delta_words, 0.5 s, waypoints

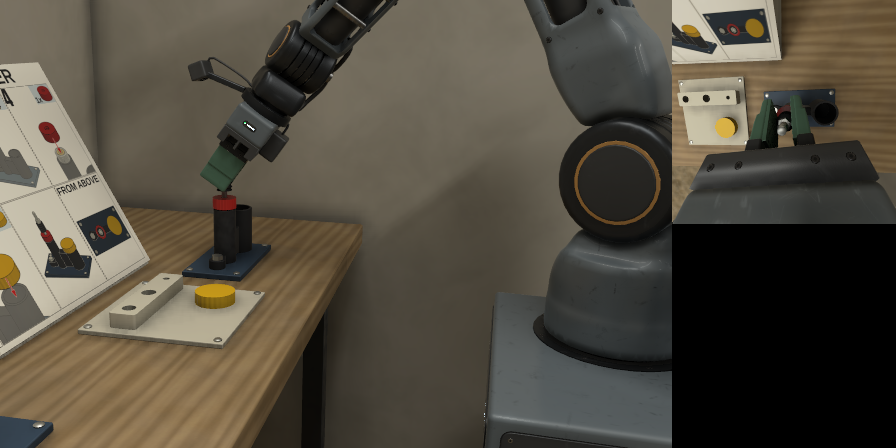R -150 190 967, -57 82 4, 7 0 100, 19. Camera 318, 1 25 97, 100 -3 0

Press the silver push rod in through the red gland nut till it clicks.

R up 3 tipright 1 close 18
